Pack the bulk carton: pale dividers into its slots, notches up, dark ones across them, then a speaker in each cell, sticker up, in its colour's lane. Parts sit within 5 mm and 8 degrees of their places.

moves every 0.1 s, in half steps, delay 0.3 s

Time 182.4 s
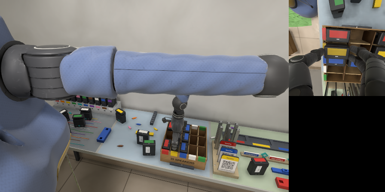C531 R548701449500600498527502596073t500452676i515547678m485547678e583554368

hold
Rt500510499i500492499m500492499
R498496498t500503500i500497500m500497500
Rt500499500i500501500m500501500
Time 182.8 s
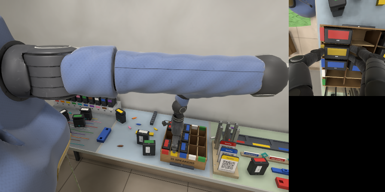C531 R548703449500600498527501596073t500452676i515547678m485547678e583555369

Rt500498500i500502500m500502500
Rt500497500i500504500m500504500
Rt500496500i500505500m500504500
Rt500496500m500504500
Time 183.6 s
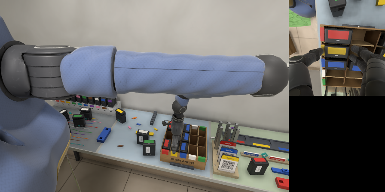C531 R548703449500600499527501596084t500446677i515553678m485552678e583555368

R500474498
R503448495
R521420490
R542404487500498500500
R572412479500494500500
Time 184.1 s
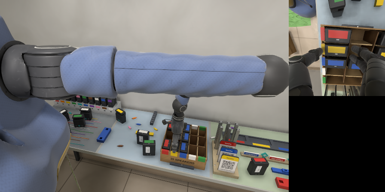C531 R549698449500600499527501596085t500445677i515553678m485553678e583554365

R595430475500492498500
R611454473500492498500
R617476470500492500500
R620488467498492500500
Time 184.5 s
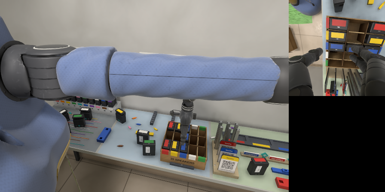C531 R563680445500600500523500597085t500445677i515553678m485553678e582550349

R620494467500492498500
R618496467500492498500
R622496467502492498500
R620496467502492498500
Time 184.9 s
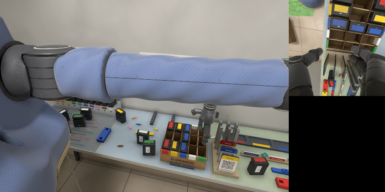C531 R590677439499600499517501599085t500445677i515553678m485553678e581547341

R620496467501492496500
R618496469499492496500
R618500469500492498500
R618504469502492498500
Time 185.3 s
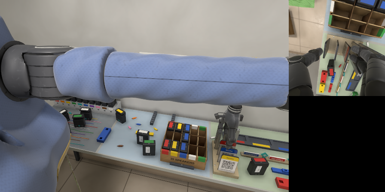C531 R617677431499600500511500599085t500445677i515553678m485553678e581545339

R618510467501492496500
R609526471499492496500
R595540473500492498500
R562546483
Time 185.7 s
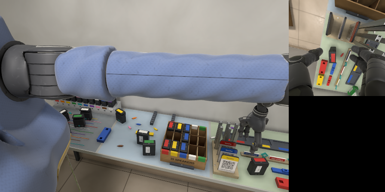C531 R643678425499600500505500600085t500445677i515553678m485553678e582546346

R529542491
R505524495
R497506496
hold
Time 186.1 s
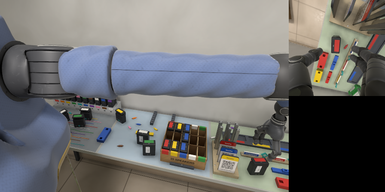C531 R659688421499600500501500600085t500445677i515553678m485553678e583550357

hold
hold
hold
hold
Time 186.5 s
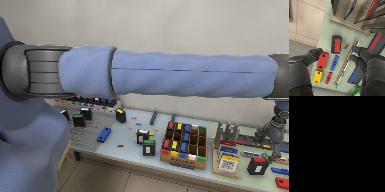C531 R659689420500600500501500600085t500445677i515553678m485553678e583550357

R496498501
hold
hold
hold
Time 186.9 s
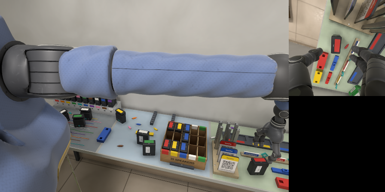C531 R659689421500600500501500600085t500445677i515553678m485553678e583550357

R495518493t500509500i500491500m500491500
R494540489t500512500i500488500m500488500
R494552491t500512500i500488500m500488500
R493554495t500511500i500488500m500489500
R493544497t500503500i500497500m500497500
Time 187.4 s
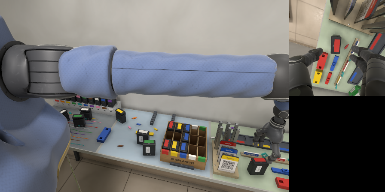C531 R658693420500600500501500600078t500449677i515550678m485549678e583551359

R495528497t500502500i500498500m500498500
R497510496t500502500i500498500m500498500
R497500496t500508498i500494499m500495499
Rt500502500i500499500m500499500
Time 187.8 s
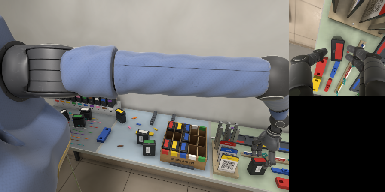C531 R658704419500600500501500600056t500460677i515539678m485539678e583554364

Rt500506499i500496499m500496499
Rt500498501i500500501m500500501
hold
R498494498
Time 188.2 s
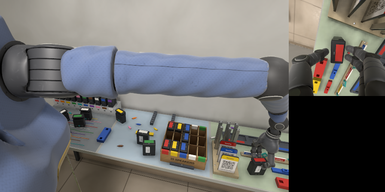C531 R658705419500600500501500600048t500465676i515535678m485536677e583554364

R498492498t500499500
hold
hold
R497496496
hold
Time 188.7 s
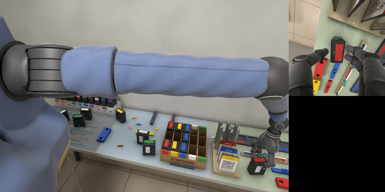C531 R658705419500600500501500600050t500463677i515536678m485536678e583554364

Rt500505500i500494500m500494500
hold
Rt500505500i500494500m500494500
Rt500505500i500500499m500494499
Rt500500501m500494500
Rt500504499i500495499m500497499
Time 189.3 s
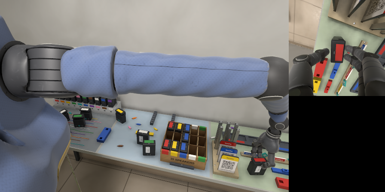C531 R658705419500600500501500600041t500467676i515531679m485531678e583554364

Rt500508497i500491498m500494498
Rt500513496i500489498m500491497
R498482498i500491498
R498458498i500490498
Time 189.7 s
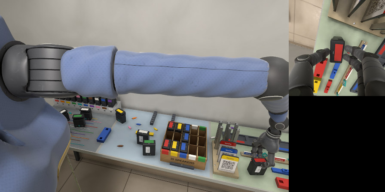C531 R658705419500600500501500600040t500468677i515531678m485529679e583554364

R498426498
R496392499
R494372499
R488366502500498500500
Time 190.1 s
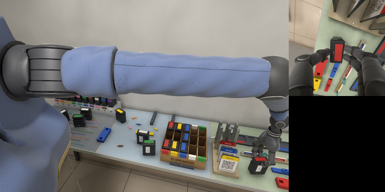C531 R658699419500600500501500600037t500469676i515529678m485529678e583551359

R466384514500488500500e498490466
R428414531498476502500
R395444549498468502500
R381474553498464500500
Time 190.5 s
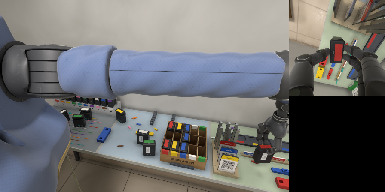C531 R657673420501600500499500600037t500469676i515529678m485529678e582544346

R378492556500460502500
R376496556500460502500
R375498554500462502500
R375500552500462502500e504512522
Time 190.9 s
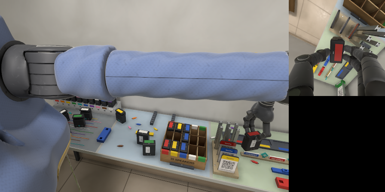C531 R635664430501600500475501597037t500469676i515529678m485529678e581542341

R375498554500460502500e505516528
R375496554500460502500e505516540
R375496554500462502500e506514544
R375496554500462502500
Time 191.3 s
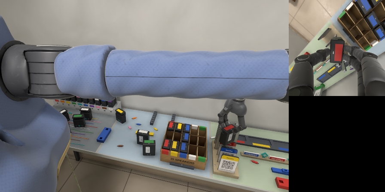C531 R609664442501600500448501585037t500469676i515529678m485529678e581543343

R377496554500462502500
R377496552498462502500
R379496552500462502500
R377496554500460502500
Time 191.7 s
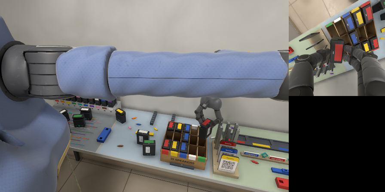C531 R582664455501600500425501566037t500469676i515529678m485529678e583546353

R383506551500462502500
R390526546500466502500
R417542535500474500500
R456548518500486500500
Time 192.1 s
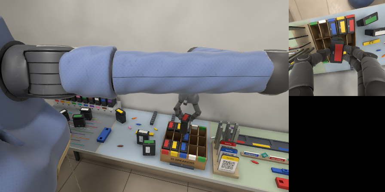C531 R556665467501600500409501542037t500469676i515529678m485529678e583551369

R484538503
R497514496
hold
R497494496
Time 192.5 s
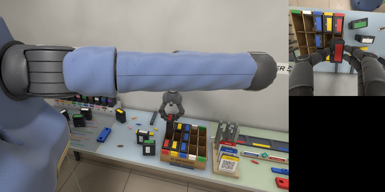C531 R542675474501600499404501527037t500469676i515529678m485529678e582557380

hold
R498506500
R498526502
R500538500e497508517
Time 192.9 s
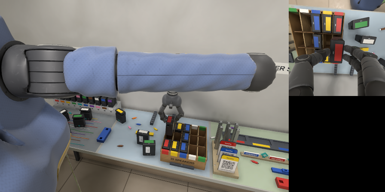C531 R542676474500600500404500527037t500469676i515529678m485529678e582557380

R500540500500500500500e498506513
R500542498e498510511
R497554496e496516515
R497560496
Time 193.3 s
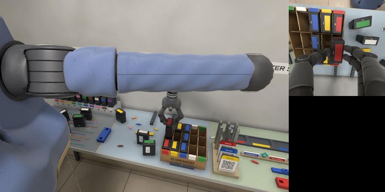C531 R542683474500600499404500527037t500469676i515529678m485529678e582558383

R496558499
R497546496
R500530498
R498514498
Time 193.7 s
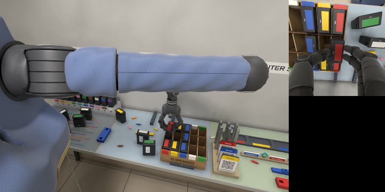C531 R542694474500600499404500527037t500469676i515529678m485529678e581561386

hold
hold
hold
hold
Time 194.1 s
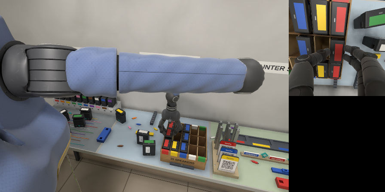C531 R542702474500600499404500527037t500469676i515529678m485529678e580564388

R498496498t500506498i500495498m500496499
Rt500501500i500499500m500499500
Rt500498500i500502500m500502500
Rt500497500i500503500m500503500
Rt500497500i500504500m500504500
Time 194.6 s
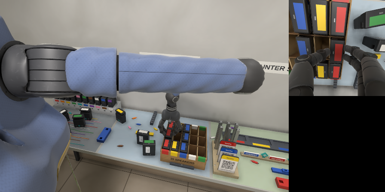C531 R542702474500600500404500527038t500469676i515529678m485529678e580564388

Rt500496500i500505500m500505500
hold
hold
hold
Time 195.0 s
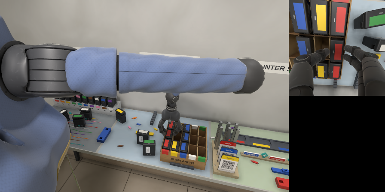C531 R542702474500600500404500527044t500466677i515533678m485532678e581564388

hold
R496486499
R490466504500498500500
R474448517500492500500
R449440535500482500500
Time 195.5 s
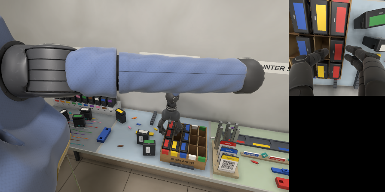C531 R542702474500600500404500527050t500463677i515536678m485535678e581564388

R426448553500472500500
R412464566500468498500e478520585
R405480571498466498500e471524600
R403490572498464500500e465522603
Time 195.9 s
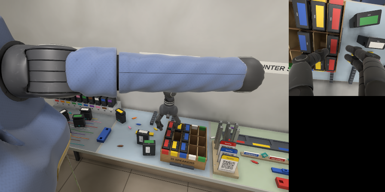C531 R537693478500600500402500520050t500463677i515536678m485535678e580563390

R403496570500464500500
R405496569502466500500
R404498568500466500500
R403498570500464500500
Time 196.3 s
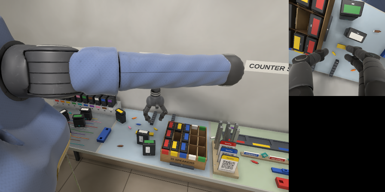C531 R517688494500600499400500494050t500463677i515536678m485535678e574568411

R401498572502464500500
R401498572502464500500e437512594
R403500572500464500500
R405500571502466500500
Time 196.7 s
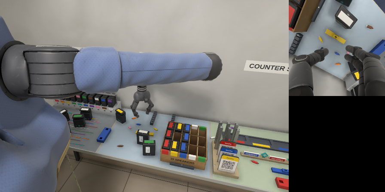C531 R494689512500600499407500464050t500463677i515536678m485535678e560574438

R406500567502466500500e429496583
R410498564502468500500e424462590
R422496556502472500500e431454579
R442496541502480500500e448478552
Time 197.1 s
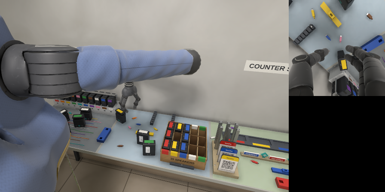C531 R476689527500600499418500443050t500463677i515536678m485535678e548576454

R467496520500488502500e474498523
R487496506
hold
R498496498502500500500
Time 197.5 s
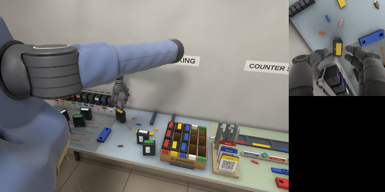C531 R458689540501600499432500427050t500463677i515536678m485535678e532569471

hold
hold
R496520499
R497544496
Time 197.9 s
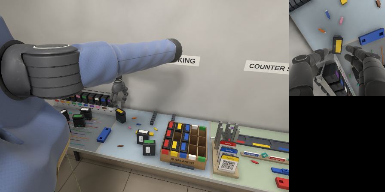C531 R458689541500600500433500426050t500463677i515536678m485535678e532569471

R497556496
R498556498500502500500
R498546498
R497530496
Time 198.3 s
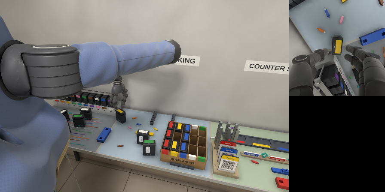C531 R457696541500600500433500426050t500463677i515536678m485535678e530573472

R497512496
R498502498
hold
hold
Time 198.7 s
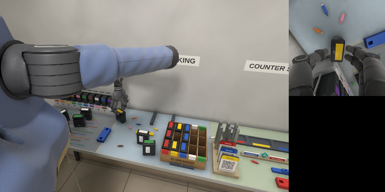C531 R457705540500600499432500426050t500463677i515536678m485535678e529578472

Rt500504500i500495500m500495500
Rt500505500
Rt500505500i500495500m500495500
Rt500505500i500495500m500495500
Rt500505500i500495500m500495500
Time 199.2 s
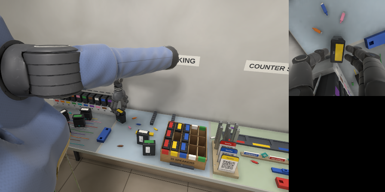C531 R457706541500600500432500426046t500465677i515534678m485534678e529578472

Rt500502499i500498499m500498499
Rt500506498i500495498m500495498
Rt500511496i500492497m500492497
R498492498t500512497i500491498m500491498
R499472496t500512497
R501446496e512470498
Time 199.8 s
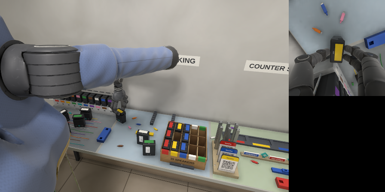C531 R457706541500600500432500426038t500469676i515530678m485530678e529578472

R512414488500504500500i500491498e527452489
R526392477500510500500
R550394461500516500500
R574412446498524500500e571454439
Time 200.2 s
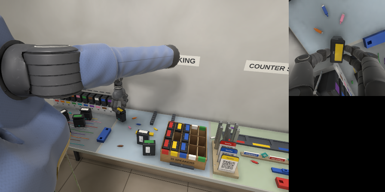C531 R458701540500600500432500426037t500470676i515530678m485530678e531575471

R592440433498530498500e577444428
R599462428498532498500e575450420
R602482423498534500500e571456417
R603490425498534500500e569470407
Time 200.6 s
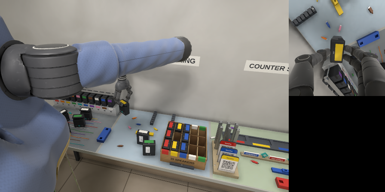C531 R471678531500600501422500437037t500470676i515530678m485530678e548560457

R604496423498534500500e569492395
R604496423498534500500e563496394
R604498421498534500500
R603494425500534498500
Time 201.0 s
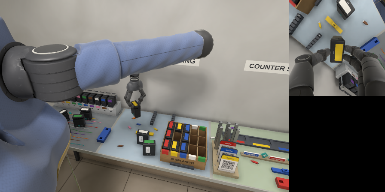C531 R491675517500600501410500456037t500470676i515530678m485530678e560554442

R603494425500534498500
R604496423498534500500
R604496423498534500500
R603496425500534498500
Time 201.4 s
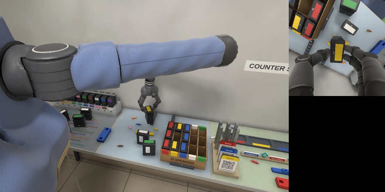C531 R517675498500600501401500484037t500470676i515530678m485530678e575553411

R599496428500532498500
R594496431500532500500
R574496445500526500500
R550494463500516498500
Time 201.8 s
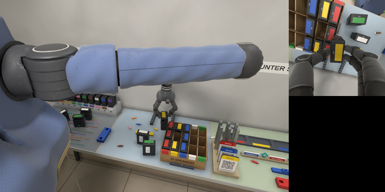C531 R540675481500600500401500510037t500470676i515530678m485530678e582553386

R524494484500508498500
R505496495
hold
hold
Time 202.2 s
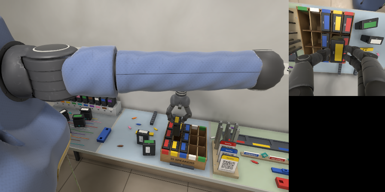C531 R554675471499600500403499526037t500470676i515530678m485530678e583553374

R495514497
R495534497498498498500
R496542499
R498540498
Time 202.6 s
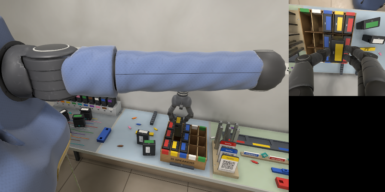C531 R555676471500600500404500527037t500470676i515530678m485530678e583553374

R497544496
R497548496
R497548496
R498546498
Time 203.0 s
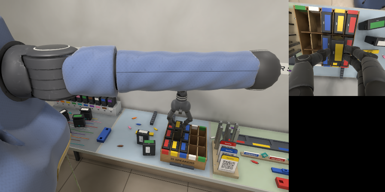C531 R555686471500600499404501526037t500470676i515530678m485530678e582555378

R498534498e499502516
R498520498
R498506498
hold
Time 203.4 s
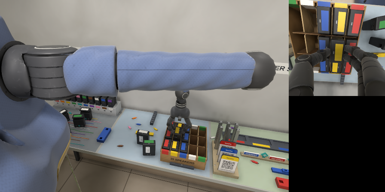C531 R555697470501600498404501526037t500470676i515530678m485530678e582556383

hold
hold
Rt500508498i500493498m500493498
Rt500503499i500498499m500498499
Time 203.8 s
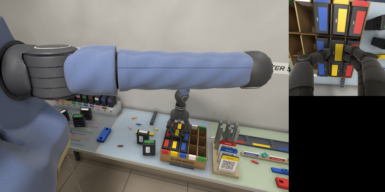C531 R555699470501600499404501526037t500470676i515530678m485530678e582556383

R498494498t500499500i500501500m500501500
R496490499t500498500i500502500m500502500
R489472496t500497500i500503500m500503500
R474456490500496500500t500495500i500505500m500505500
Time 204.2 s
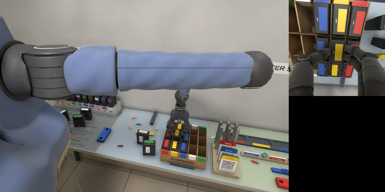C531 R555699470501600499404501526039t500469676i515531678m485531678e582556383

R440454480500490500500t500487500i500513500m500513500
R408460471500486500500t500480500i500520500m500520500
R389472467500482500500t500482500
R380484466500480502500
